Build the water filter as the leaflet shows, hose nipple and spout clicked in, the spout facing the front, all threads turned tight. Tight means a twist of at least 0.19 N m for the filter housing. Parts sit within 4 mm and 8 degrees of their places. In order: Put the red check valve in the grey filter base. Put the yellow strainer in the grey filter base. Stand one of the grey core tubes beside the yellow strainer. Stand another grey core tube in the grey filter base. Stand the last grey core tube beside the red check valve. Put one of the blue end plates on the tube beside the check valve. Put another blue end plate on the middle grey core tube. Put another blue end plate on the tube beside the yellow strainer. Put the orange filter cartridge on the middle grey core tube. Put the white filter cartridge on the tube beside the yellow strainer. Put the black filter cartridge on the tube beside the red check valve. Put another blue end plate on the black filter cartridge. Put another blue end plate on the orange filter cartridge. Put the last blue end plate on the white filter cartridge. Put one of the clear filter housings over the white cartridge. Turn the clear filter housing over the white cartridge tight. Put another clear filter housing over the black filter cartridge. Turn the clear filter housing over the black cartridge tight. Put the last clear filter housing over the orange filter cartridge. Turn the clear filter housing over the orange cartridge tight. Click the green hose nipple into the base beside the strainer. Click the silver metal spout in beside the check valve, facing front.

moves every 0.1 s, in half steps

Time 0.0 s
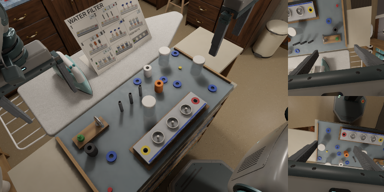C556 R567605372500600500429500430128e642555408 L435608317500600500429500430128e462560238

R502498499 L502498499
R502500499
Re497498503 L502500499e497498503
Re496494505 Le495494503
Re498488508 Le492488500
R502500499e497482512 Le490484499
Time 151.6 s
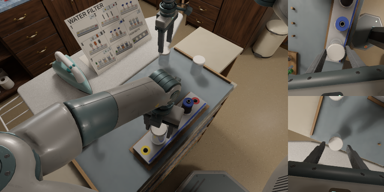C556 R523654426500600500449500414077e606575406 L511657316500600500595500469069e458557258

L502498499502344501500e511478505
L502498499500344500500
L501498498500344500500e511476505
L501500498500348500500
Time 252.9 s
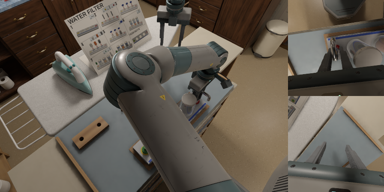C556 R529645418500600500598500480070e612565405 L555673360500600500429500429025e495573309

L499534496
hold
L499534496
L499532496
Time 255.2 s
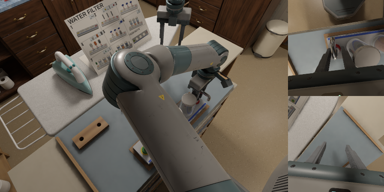C556 R529645418500600500598500480070e612565405 L555672360500600500429500430035e495572308

L501392496e500436484
L499370496e500424477
L496358493e496420470
L481356478
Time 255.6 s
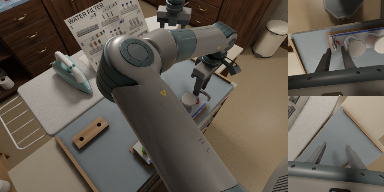C556 R529645418500600500598500480070e613565405 L555653359500600501429500430035e494560304

L465360461500500500540
L444376441498500499540
L425392425498500499540
L413412411498500499524e424452402
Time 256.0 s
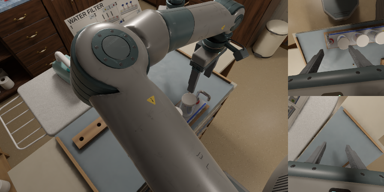C556 R529645418500600500598500480070e612565405 L548633352500600501429500430090e488549294

L406432405
L408456406
L418480415
L439502437
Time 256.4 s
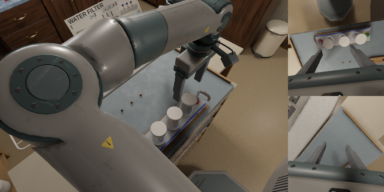C556 R529645418500600500598500480070e613565405 L534624338500600501429501430100e475544277

L460516458
L480516476
hold
hold
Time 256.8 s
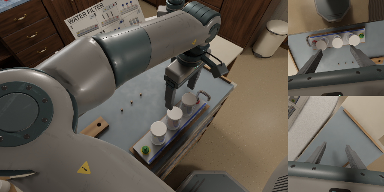C556 R528645418500600500598500480070e613565405 L528626333500600500428500430100e471546272

hold
hold
hold
hold
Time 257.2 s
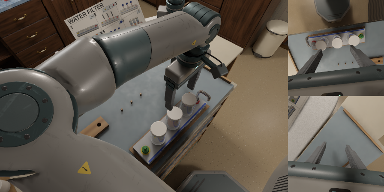C556 R529645418500600500598500480070e613565405 L528626333500600500429500430100e471546272

hold
hold
hold
hold
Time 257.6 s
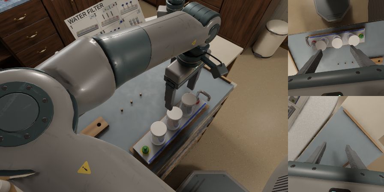C556 R529645418500600500598500480070e613565405 L528626333500600500429500430100e471546272

done
